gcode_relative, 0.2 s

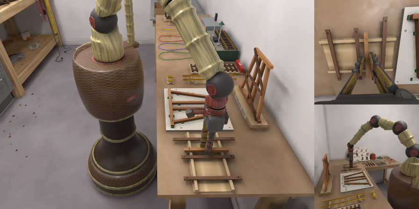R 720 -18 44, 0 0 -100, -75 66 0, 17. Camera 1008 -526 690, -58 52 -63, 67 74 -1

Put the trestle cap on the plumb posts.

G91 G1 X-0.6 Y0.4 Z-3.2
